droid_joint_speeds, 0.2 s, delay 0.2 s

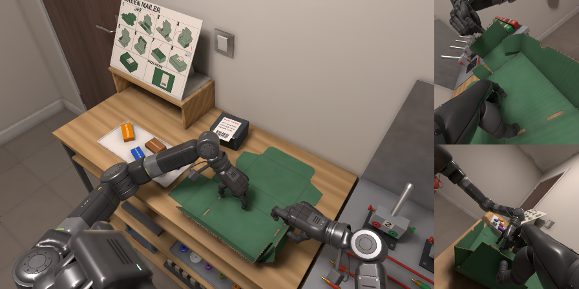R joints 97 47 -65 81 141 -71 -61, 557 -131 947, -1 53 -85, -2 85 53, 25, tips 17 19 106, 16 75 108, 6 43 74, -10 41 66, -22 39 60. L joints 91 24 -57 75 93 -83 -39, 599 59 837, 1 0 -100, -8 100 0, 43, tips 16 -8 124, 14 -88 125, 6 -44 73, -10 -41 65, -21 -39 59. Torso joints 125. Base. Camera 142 -248 1686, 53 44 -73, 63 -77 0

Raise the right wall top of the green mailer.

[0.14, -0.25, -0.19, 0.08, -0.20, 0.21, 0.23, 0.74, 0.000, 0.000, 0.000, 0.000, 0.000, 0.000, 0.000, 0.000, 0.000, 0.000, 0.000, 0.000, 0.000, 0.000, 0.000, 0.00, 0.00, 0.00, 0.00, 0.00, 0.00, 0.00, 0.50, 0.000, 0.000, 0.000, 0.000, 0.000, 0.000, 0.000, 0.000, 0.000, 0.000, 0.000, 0.000, 0.000, 0.000, 0.000, 0.000, 0.000, 0.000, 0.00]
